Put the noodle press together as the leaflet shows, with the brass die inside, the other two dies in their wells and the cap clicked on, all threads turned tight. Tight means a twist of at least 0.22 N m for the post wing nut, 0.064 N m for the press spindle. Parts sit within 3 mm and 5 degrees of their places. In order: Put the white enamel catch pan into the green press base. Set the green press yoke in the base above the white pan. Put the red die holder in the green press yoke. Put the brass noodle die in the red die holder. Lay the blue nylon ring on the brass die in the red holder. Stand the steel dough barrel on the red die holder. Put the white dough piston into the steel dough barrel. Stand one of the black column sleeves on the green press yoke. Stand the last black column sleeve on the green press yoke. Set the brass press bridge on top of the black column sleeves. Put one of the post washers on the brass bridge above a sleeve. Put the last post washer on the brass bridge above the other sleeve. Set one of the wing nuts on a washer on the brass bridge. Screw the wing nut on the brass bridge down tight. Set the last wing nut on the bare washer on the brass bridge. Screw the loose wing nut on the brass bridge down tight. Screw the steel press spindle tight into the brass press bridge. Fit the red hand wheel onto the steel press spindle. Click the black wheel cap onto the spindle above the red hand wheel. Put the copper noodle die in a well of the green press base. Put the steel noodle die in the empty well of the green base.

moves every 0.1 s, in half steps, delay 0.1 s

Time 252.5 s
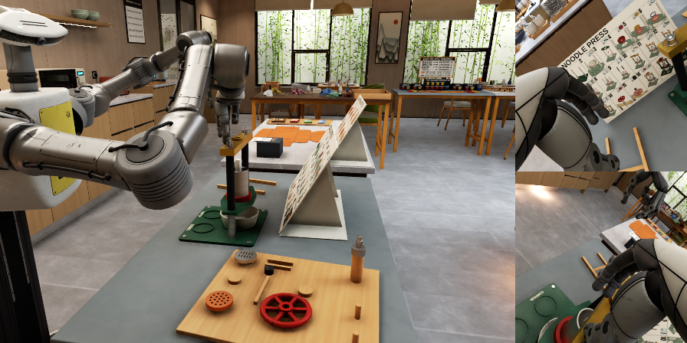C517 R479551500498599512489488599041t514523634i526580636m507580635r489543571e459544397 L469540584500600500402500522049t513482634i525417636m507416635r489457571e382516643

R490498497t501506499
R486494495
R488478495t500499500
R497460492t499494501
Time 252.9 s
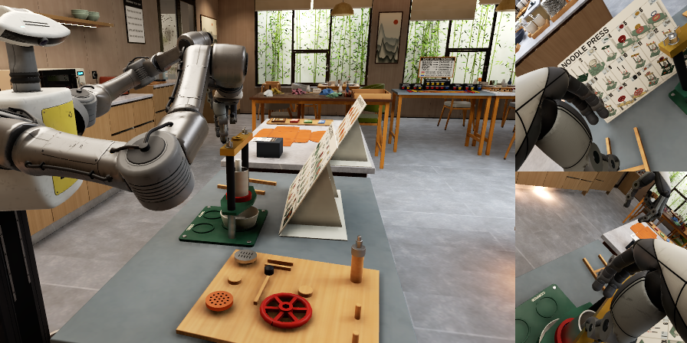C517 R477550500499599512487488598036t515528633i526580636m507580635r489543571e459544396 L470541585500600500402500522049t513482634i525417636m507416635r489457571e381516643

R517458481500504500500t499493501
R536464467500512500500
R557470448498520500500t499494500i500503499m500503500
R574474435498524500500i500503500e486476473
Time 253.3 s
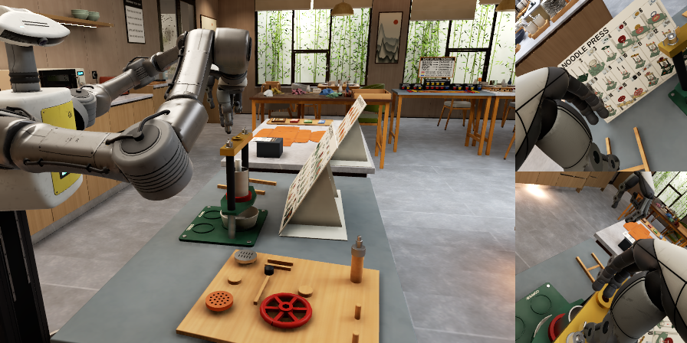C517 R485542493499599512495488599044t514521634i526581636m507581635r489543571e458539394 L469541584500600500402500522049t513482634i525417636m507416635r489457571e381516643

R581482430498530500500
R583494428496534500500
R581512428494536498500
R579526430496536498500
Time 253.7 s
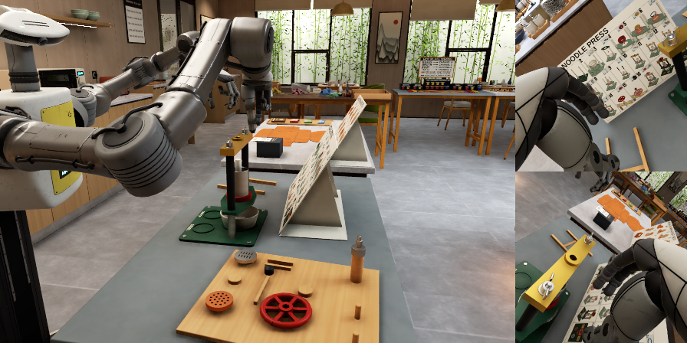C517 R503541478501600509519491598049t513518634i526583636m507583635r489543571e454536388 L469541584500600500402500522049t513482634i525417636m507416635r489457571e381516643

R576536435496538498500
R574546437496538500500
R570550439496538500500
R570554439496540500500
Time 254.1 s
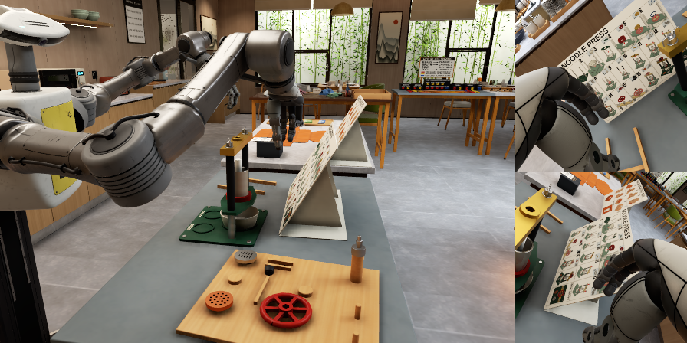C517 R519550464502600506545494589049t513518634i526583636m507583635r489543571e451539383 L469541584500600500402500522049t513482634i525417636m507416635r489457571e381516643

R568556439494540500500
R568558439494538500500
R570558439496538500500
R570558439496536500500
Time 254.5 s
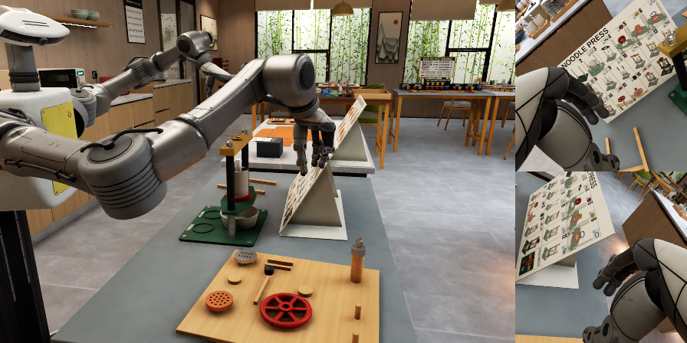C517 R537564449501600503571498570049t513518634i526583636m507583635r489543571e451543382 L469541584500600500402500522049t513482634i525417636m507416635r489457571e381516643

R570558439496534500500
R570560439496534498500e511516517
R568558441498530498500
R562554444498524498500
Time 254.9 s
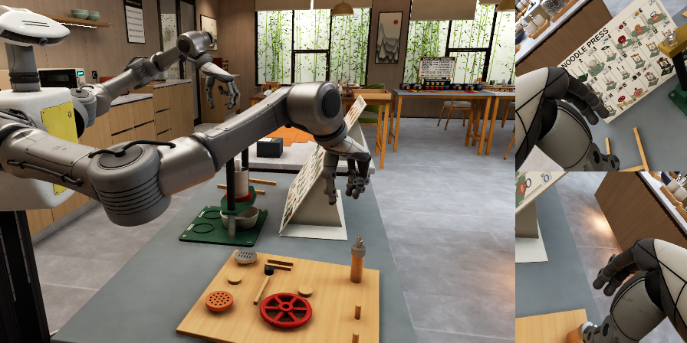C517 R552577436499600501585500552049t513518634i526583636m507583635r489543571e453546386 L469541584500600500402500522049t513482634i525417636m507416635r489457571e381516643

R543548459498518498500
R525538478498510498500
R509520491
hold
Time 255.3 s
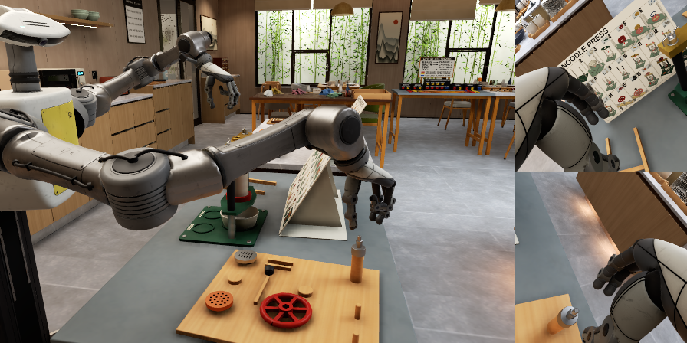C517 R557583431500600500589500546049t513518634i526583636m507583635r489543571e454549389 L470541584500600500402500522049t513482634i525417636m507416635r489457571e381516643

hold
hold
R498500500
hold
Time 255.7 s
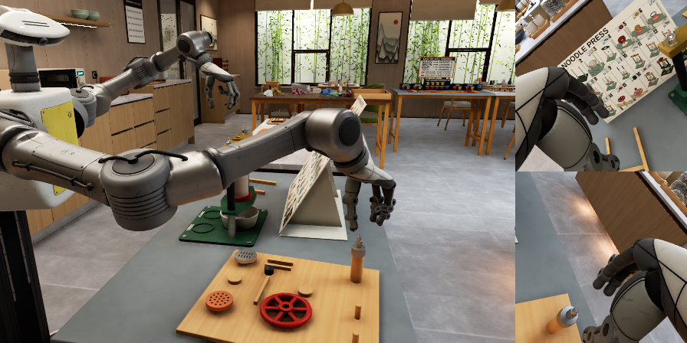C517 R557583431500600500589500546049t513518634i526583636m507583635r489543571e454549388 L469541584500600500402500522049t513482634i525417636m507416635r489457571e381516643

hold
R498498502
hold
hold
hold
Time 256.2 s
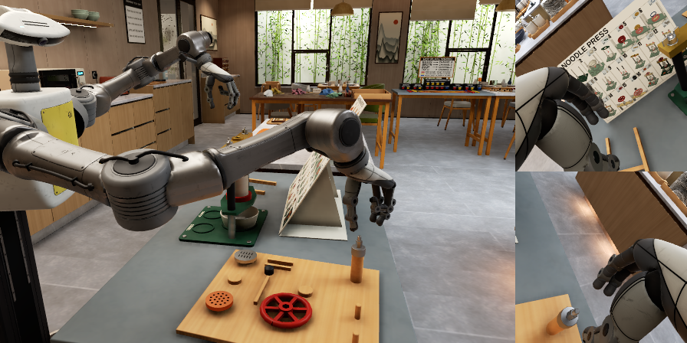C517 R557583432500600500589500546049t513518634i526583636m507583635r489543571e454549389 L469541584500600500402500522049t513482634i525417636m507416635r489457571e381516643

R490518507
R487538515500502500500
R489546513
R494544506
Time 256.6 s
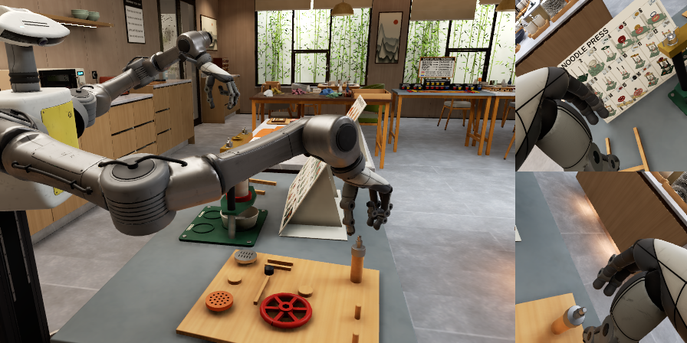C517 R556589434500600500589500546049t513518634i526583636m507583635r489543571e453553388 L469541584500600500402500522049t513482634i525417636m507416635r489457571e381516643

R496546500
R498542500
R498532498
R498518500
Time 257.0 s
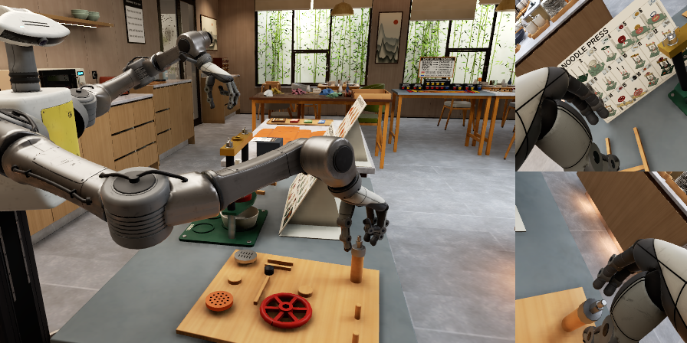C517 R555599434500600500589500546049t513518634i526583636m507583635r489543571e452558388 L470541584500600500402500522049t513482634i525417636m507416635r489457571e381516643

R496508500
hold
hold
Rt500503500i500497499m500499500
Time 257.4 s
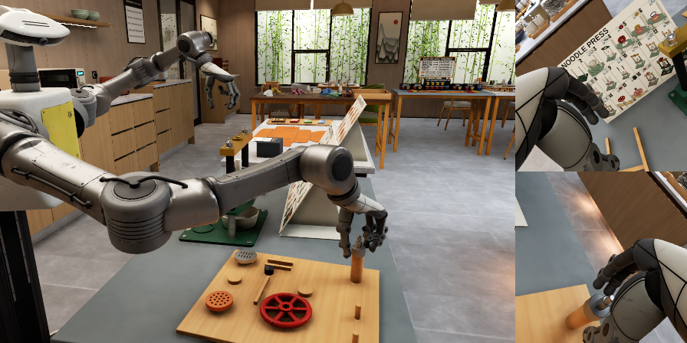C517 R555600434500600500589500546047t513519634i526581635m507583635r489543571e452559388 L469541584500600500402500522049t513482634i525417636m507416635r489457571e381516643

Rt501506500i500494499m500495500
Ri500495500
Rt501504500i500496500m500496500
Rt501504500i500496500m500496500
Ri500495500m500496500
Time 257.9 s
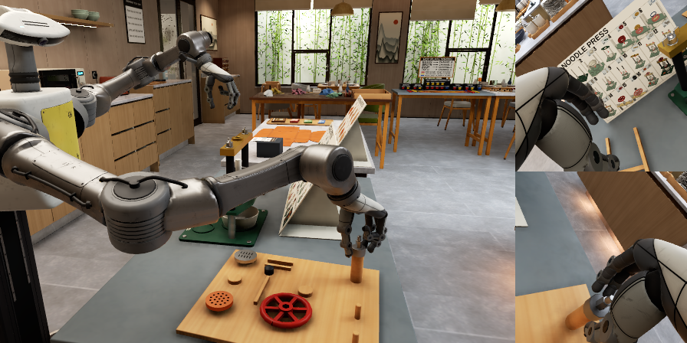C517 R555600434500600500589500546036t514525634i526576635m507577635r489543571e452559388 L469541584500600500402500522049t513482634i525417636m507416635r489457571e381516643

Rt501503500m500496500
Rt501504500i500496500m500496500
Ri500495500m500496500
Rt501504500m500496500
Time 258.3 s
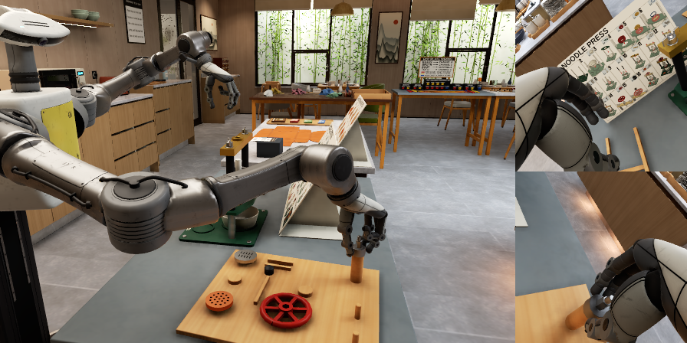C517 R555600434500600500589500546027t515529634i526571635m507572635r489543571e452559388 L469541584500600500402500522049t513482634i525417636m507416635r489457571e381516643

Rt501504500i499495500m500496500
Rt500499500i499500500m500495500
Rt500504499i499497499m500498499
Rt501512497i499494498m500496498r500500497
Rt501516496i499493498m500496498
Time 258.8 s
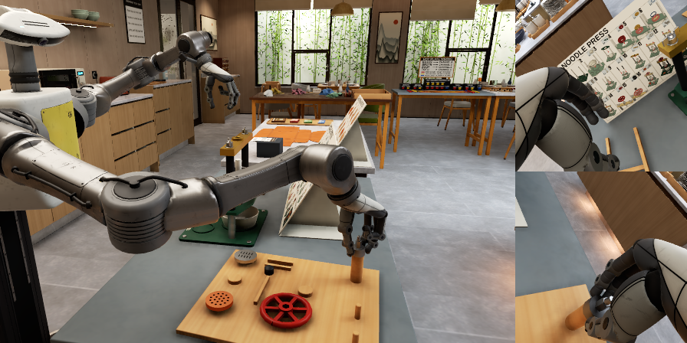C517 R555600434500600500589500546023t515530634i526569635m507569635r489543571e452559388 L469541584500600500402500522049t513482634i525417636m507416635r489457571e381516643

Rt501514496r500500497
Rt501514496i499493498m499494498r500500497
Rt501514496i499492498r500500497
Rt501514496r500500497
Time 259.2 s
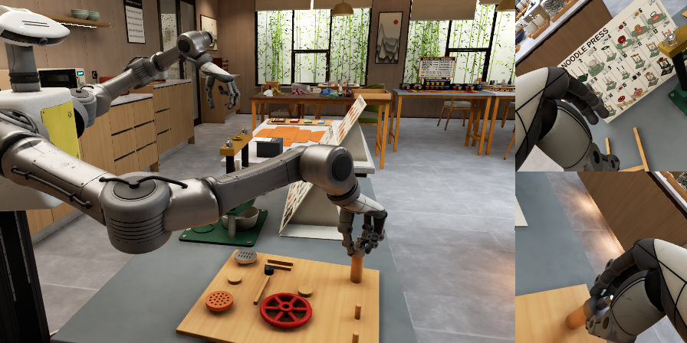C517 R555600434500600500589500546022t515531634i526569635m506569635r490543566e452559388 L469541584500600500402500522049t513482634i525417636m507416635r489457571e381516643

Rt501515496r500500497
Rt501515496r500501497
Rt501515496r500501497
R498496498t501516496i499491498m500494498
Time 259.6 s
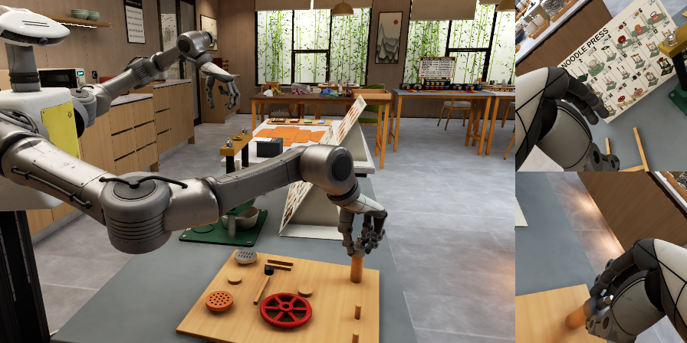C517 R555600434500600500589500546022t515531634i526569635m506569635r489544562e452559388 L469541584500600500402500522049t513482634i525417636m507416635r489457571e381516643

Rt501516496r500501498
Rt500516495i498491497m500493497
Rt500517495r499502499
Rt500517495
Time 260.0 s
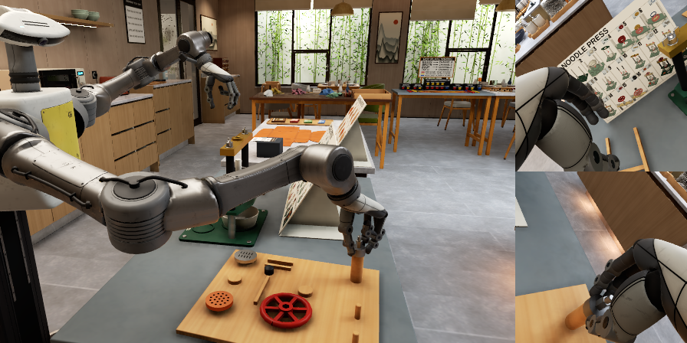C517 R555600434500600500589500546022t515531634i526569635m506569635r489546560e452559388 L470541584500600500402500522049t513482634i525417636m507416635r489457571e381516643

R498486500t500518495i499490497
R498466500t500518495m500492497
R498450500t500518494
R498442500t500519494
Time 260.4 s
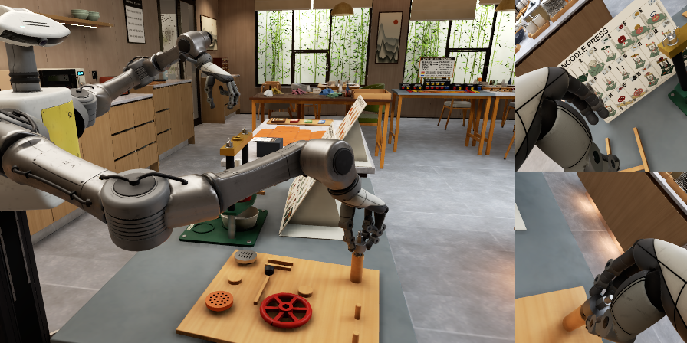C517 R555595434500600500589500546021t515531634i527569635m506569635r489546560e453556388 L470541584500600500402500522049t513482634i525417636m507416635r489457571e381516643

R498442498t500519494e506466504
R498444498t500519494
R490448507t500519494i498489497
R479454519t500519494
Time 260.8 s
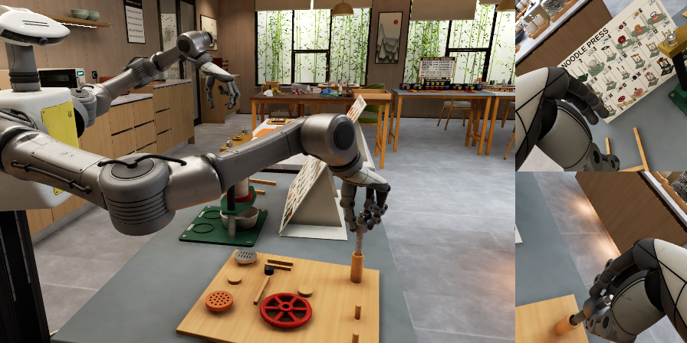C517 R555584435500600500589500546021t515531634i527569635m507569635r489546560e453550388 L470541584500600500402500522049t513482634i525417636m507416635r489457571e381516643

R464452537t500519495
R451444551t500519495
R442438562t500519494
R438436566500502502500t500519494
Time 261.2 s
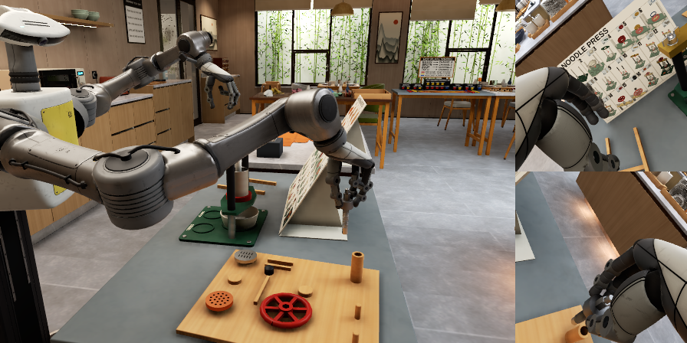C517 R546573445501600500589500546021t515531634i527568636m507569635r489546560e452546385 L469541584500600500402500522049t513482634i525417636m507416635r489457571e381516643

R440434566500506502500t500519494
R442432566500508502500t500519494
R442430566500508502500t500519494
R442428564500508500500t500519494
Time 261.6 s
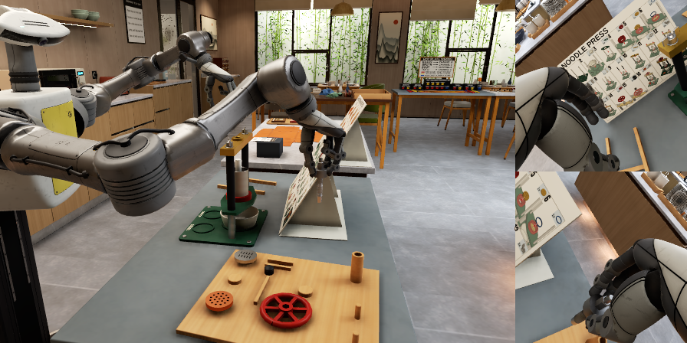C517 R532557461500600500592500540021t515531634i527569636m507569635r489546560e454541388 L470541584500600500402500522049t513482634i525417636m507416635r489457571e381516643

R446424564502508500500t500519494e516460529
R448422564502508502500t500519494
R450422562500510502500t500519494
R450422562500510502500t500519494
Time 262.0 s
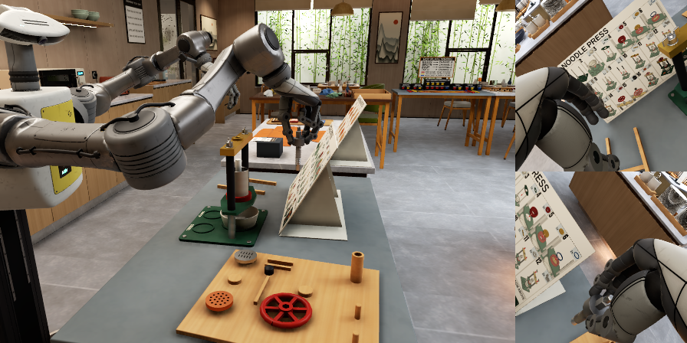C517 R523543473500600500594500534021t515531634i527569636m507569635r489546560e458531395 L469541584500600500402500522049t513482634i525417636m507416635r489457571e381516643

R448426564500508500500t500519494
R442434566500508500500t499519494
R437448571500508500500t499519494
R431464573500508502500t499519494e512460557
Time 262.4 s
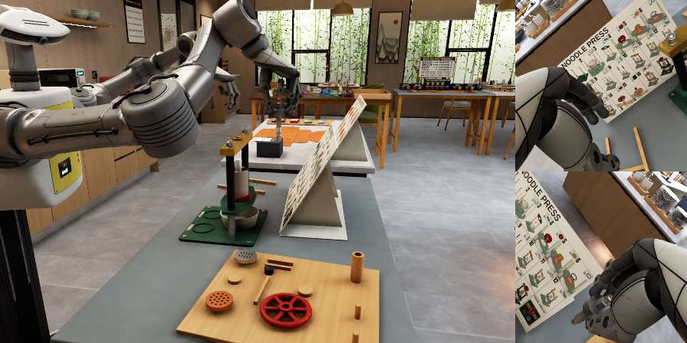C517 R511529488500600500596500528021t515531634i527569636m507569635r489546560e461522406 L469541584500600500402500522049t513482634i525417636m507416635r489457571e381516643

R425478573500506502500t499519494e503448546
R423490574500506500500t499519494e497438538
R423500570t499519494e497448538
R428508563t499519494e501470544
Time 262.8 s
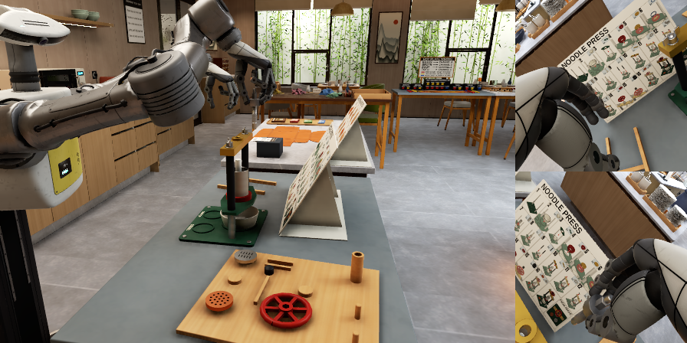C517 R495527504500600500597500524021t515531634i527569636m507569635r489546560e461510415 L469541584500600500402500522049t513482634i525417636m507416635r489457571e381516643

R445516548t499519494
R468522526t499519494
R485518509t499519494
R494508500t499519494
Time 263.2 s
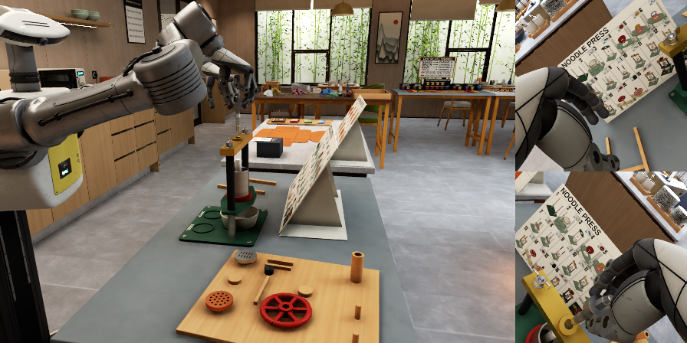C517 R487532512500600500597500524021t515531634i527569636m507569635r489546560e462510420 L470541584500600500402500522049t513482634i525417636m507416635r489457571e382516643

Rt499519494
Rt499519494i497489496
Rt499519494
R498502496t499519494
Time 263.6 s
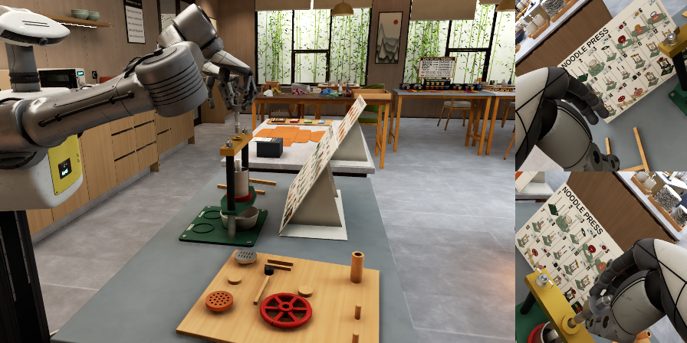C517 R487532512500600500597500524021t515531634i526569635m506569635r489546560e462510420 L469541584500600500402500522049t513482634i525417636m507416635r489457571e381516643

R498510494502500500500t499519494
R497516492504500500500t499519494
R498522494t499519494
R498524496t499519494
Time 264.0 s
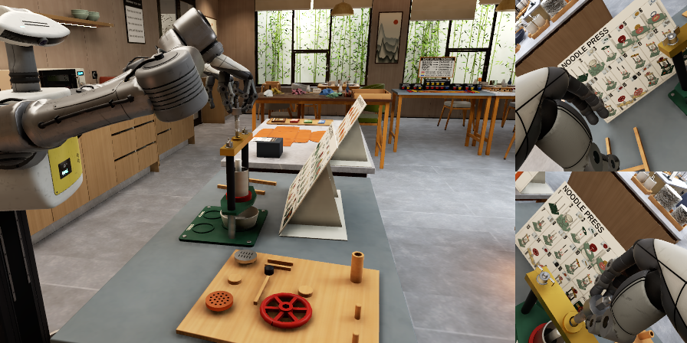C517 R487536511500600502597500524021t515531634i526569635m506569635r489546560e463513419 L469541584500600500402500522049t513482634i525417636m507416635r489457571e381516643

R498520500t499519494
R498512498t498519494
Rt498519494
Rt498519494
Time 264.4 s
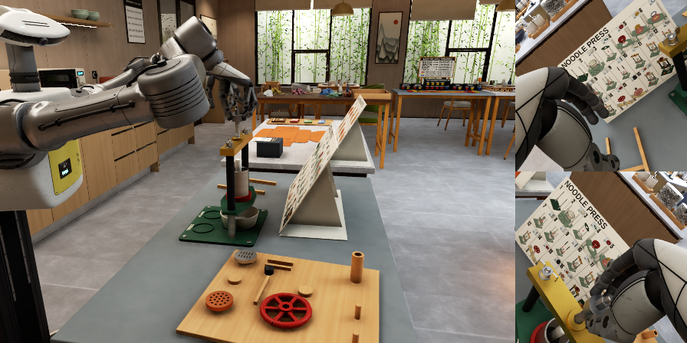C517 R487539511500600502597500524021t515532634i526569635m506569635r489546560e463515418 L469541584500600500402500522049t513482634i525417636m507416635r489457571e381516643

Rt498518494
Rt498518494
R502500500498504504500t499509498i499494499m500496499
R510500503495510512500t500500501i500499500m500499500e502486522
R516502505493514521500t500501500i500501500m500501500e496466524
R518504505494516524500t500502499i500503500m500502500e496468526
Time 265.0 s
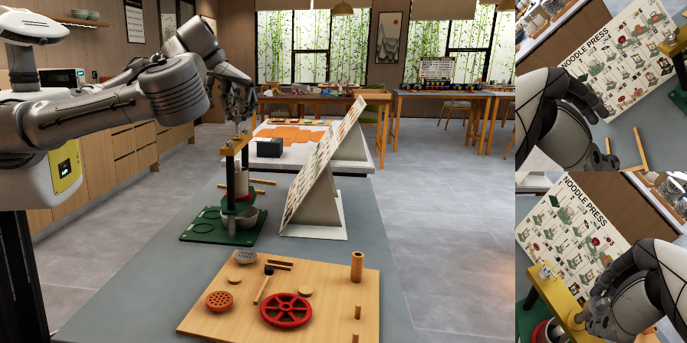C517 R488539512491600499598509518026t514526635i525568635m506568635r489546560e463511421 L469540584501600500402500522049t513482634i525417636m507416635r489457571e381516643

R516506503496518524500t501504499i500503500m500503500e498478528
R510506497498516522500t501505499i500502500e495474518
R508504493499512516500t501505498i500505500m500505500e493474509
R508500495t501502498i500508500m500508500r500498505
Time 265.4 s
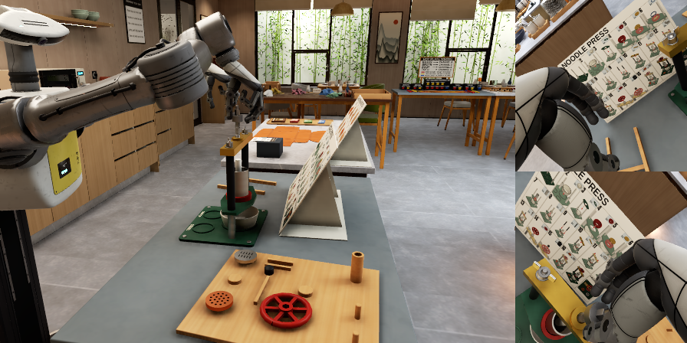C517 R490541513475597498596525507036t514520635i525572635m506572635r489546560e461506425 L469541585500600500402500522049t513482634i525417636m507416635r489457571e382516643

R510498503t500500498i500511500m500511500r501497507
R513498515t500500499r501497507
R518500523r500499506
R521500521t501507499r500500504
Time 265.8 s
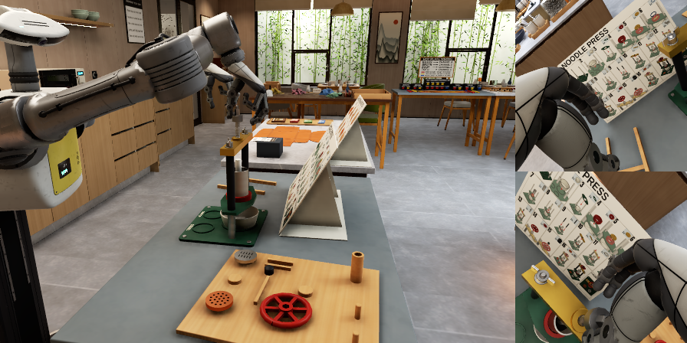C517 R492541515474597499596526506053t512513634i526582635m506582635r489543568e462506429 L469541584500600500402500522049t513482634i525417636m507416635r489457571e382516643

R524500506t502509499
R528500492500500500500t502510499
R529500478
R522502464t501506500
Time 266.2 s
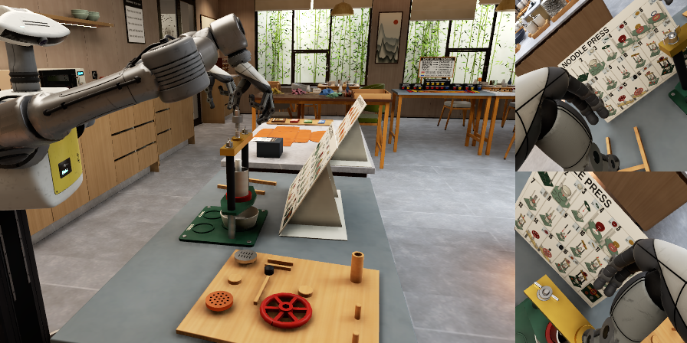C517 R497541518474596499596526506047t514520633i526583635m506583635r489543571e462506431 L469541585500600500402500522049t513482634i525417636m507416635r489457571e382516643

R511502455
R495502460t499497501
R484500471t499495501
R477502482t499493501
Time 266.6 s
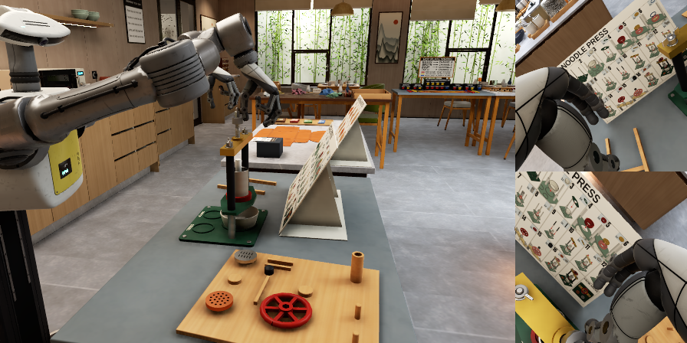C517 R498542509474597499596526506041t515526633i526583635m506583635r489543571e462507424 L470541584500600500402500522049t513482634i525417636m507416635r489457571e382516643

R473502490t498491501
R470502500t498489502
R471500514t498488502
R476500530t498490501
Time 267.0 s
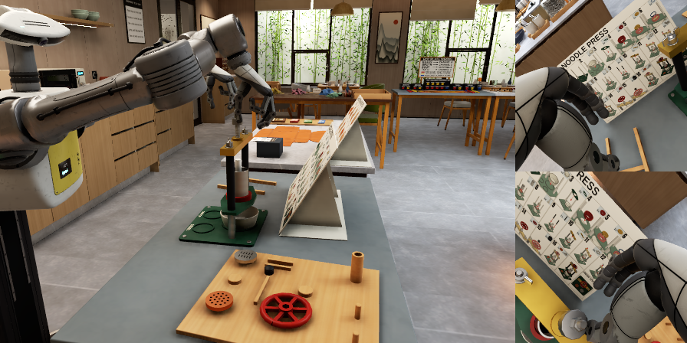C517 R493543508474597499596526506051t513516635i526583635m506583635r489543571e462507422 L470541584500600500402500522049t513482634i525417636m507416635r489457571e381516643

R488500535
R500502532t500501500
R510500523t501503500
R517500517t501505499
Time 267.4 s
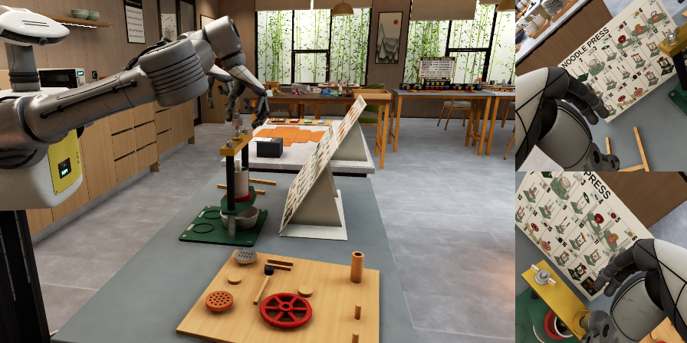C517 R492543515474597498596526506056t512511635i526583635m506583635r489543571e462507429 L469541585500600500402500522049t513482634i525417636m507416635r489457571e381516643

R523500506t501507499
R526500494t502509499
R527500480t502511499
R524502464t502511499
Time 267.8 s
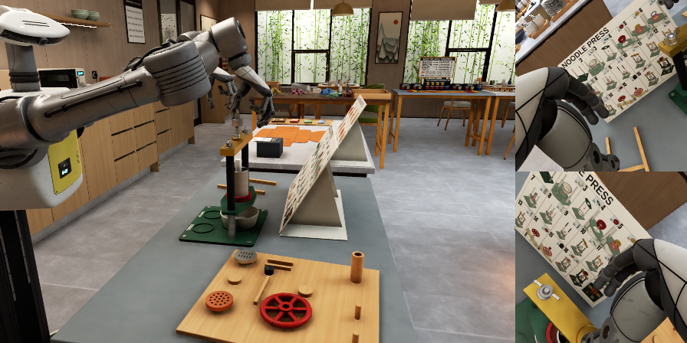C517 R497544518474597499596526505051t513516634i526583635m506583635r489543571e463508431 L469541585500600500402500521049t513482634i525417636m507416635r489457571e381516643

R513502451t501507500
R499504450
R486500465t499496501e496498472
R475500482t499494501
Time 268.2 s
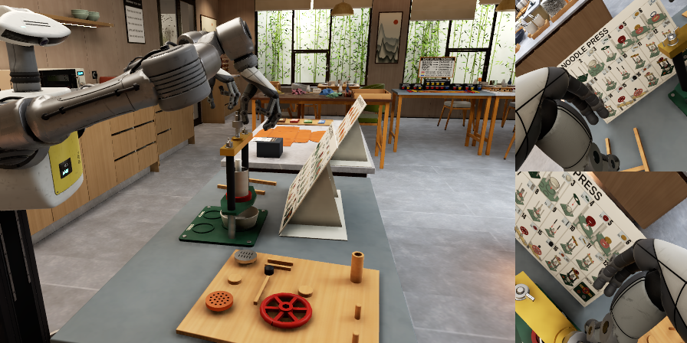C517 R499545509474597499596526505043t514524633i526583635m506583635r489543571e462509423 L470540583500600500402500522049t513482634i525417636m507416635r489457571e382516643

R472500494t499495500
R472502502t499494500
R473502514t499492501
R476502530t499493501
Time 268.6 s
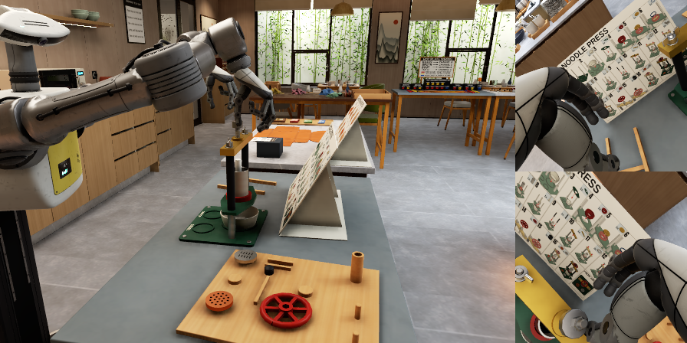C517 R494545508474597499596526506047t514520634i526583635m506583635r489543571e462508421 L470541584500600500402500522049t513482634i525417636m507416635r489457571e381516643

R487500537t500498500
R498500534t500502500
R510500525t501504500
R519502517t501506500
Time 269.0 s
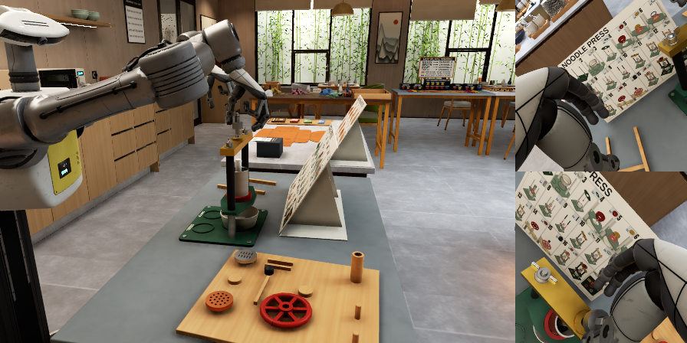C517 R492545515474597498596526506055t512512634i526583635m506583635r489543571e463508428 L469541585500600500402500522049t513482634i525417636m507416635r489457571e381516643

R524502506t501507500
R526500494t502509500
R527500480t502511499
R524502464t502511499
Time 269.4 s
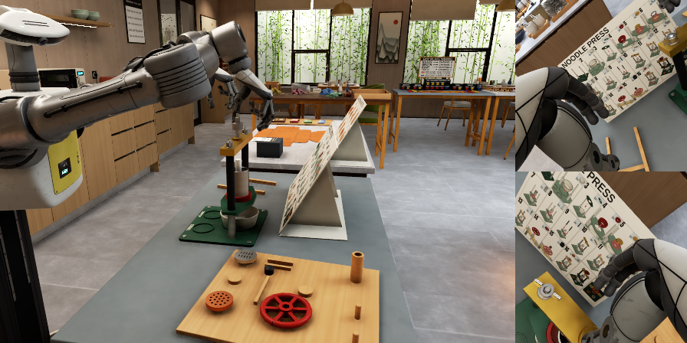C517 R496546518474596499596526506053t513514634i526583635m506583635r489543571e463509431 L469541585500600500402500522049t513482634i525417636m507416635r489457571e382516643

R515504451t501507499
R499504452
R484500467t499497501
R473498482t499495501
